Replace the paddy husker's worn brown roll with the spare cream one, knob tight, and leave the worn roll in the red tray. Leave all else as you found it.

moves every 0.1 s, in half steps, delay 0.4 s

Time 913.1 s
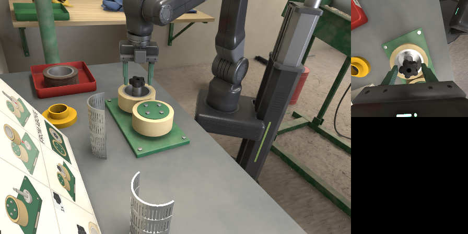C533 R481597438500600500595500531063e549500488

hold
hold
R501498502500502500460
R501498502500502500460
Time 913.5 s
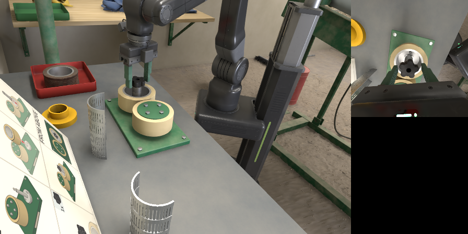C533 R481597438500600500566500575063e549500488

R501498502500500500460
hold
hold
R501500502500500500460
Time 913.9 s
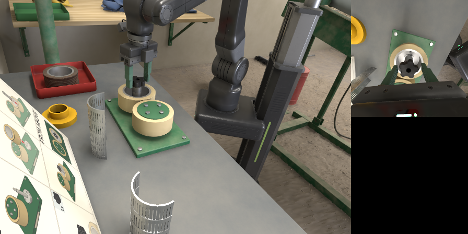C533 R481597438500600500565500576063e549500488

R501500502500500500490
R501500502500500500490
R501500502500510500490
R503500501500530500500
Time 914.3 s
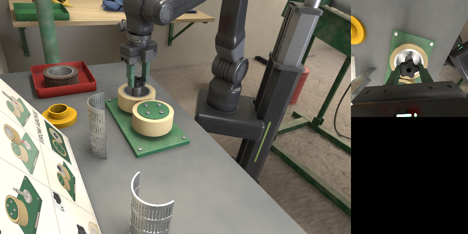C533 R481597438500600500565500576047e549500488

R503500501500556500500
R503500501500584500500
R503500501500602500500
R503500501500608500500
R503500501500610500500
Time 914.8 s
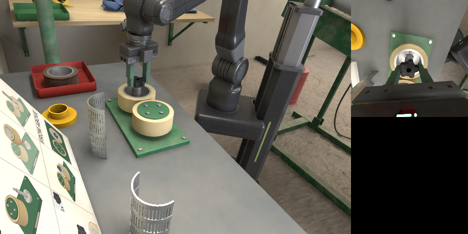C533 R481597438500600500576500565047e549500488

R503500501500610500500
R503500501500610500500
R503500501500610500500
R501500502500610500500
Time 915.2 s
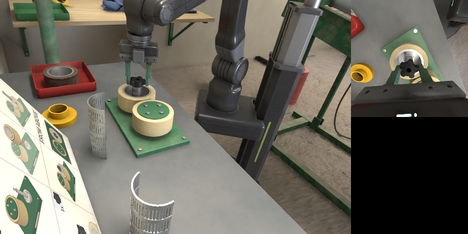C533 R481597438500600500600500496047e549500488

R501500502500610500500
R501500502500610500500
R501500502500610500500
R501500502500610500500
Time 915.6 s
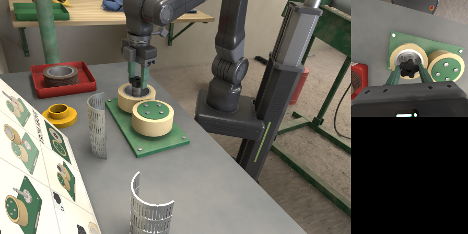C533 R481597438500600500566500425047e549500488

R501500502500610500500
R501500502500610500500
R501500502500610500500
R501500504500610500500
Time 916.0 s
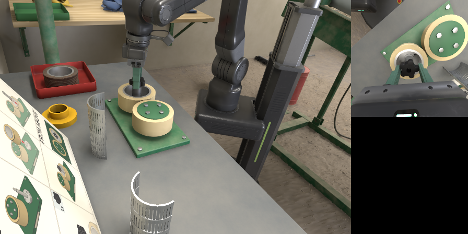C533 R480597438500600500490500401047e548500487

R501500504500610500500
R503500503500610500500
R503500503500610500500
R503500503500602500500
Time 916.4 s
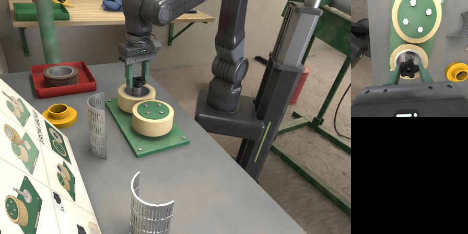C533 R480597438500600500421500439047e548500487

R503500501500582500500
R503500501500556500500
R503498501500528500500
hold
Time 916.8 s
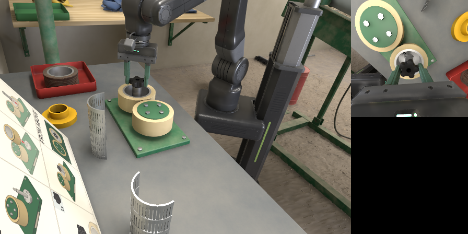C533 R480597438500600500401500516047e548500488

hold
R503498501500498500516
hold
hold
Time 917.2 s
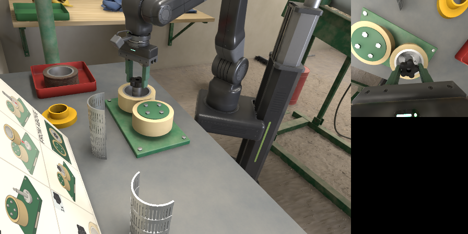C533 R480597438500600500413500549047e548500488

hold
R501500502500498500500
R501500502500462500500
R500498500500418500500
R500498500500394500500
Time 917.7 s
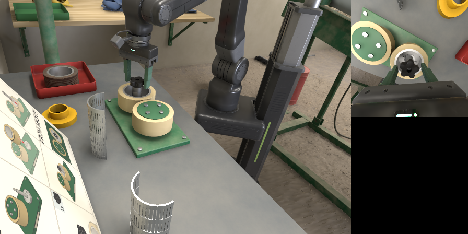C533 R480597438500600500412500548063e548500488

R501498502500388500500
R503500501499388498500
R503500501499388498500
R503498501500388500500
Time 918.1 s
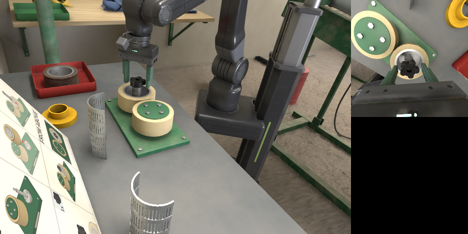C533 R480597438500600500402500521063e548500487

R503498503498386501500
R501498504500386500500
R499500504500388500500
R501500502500388500500
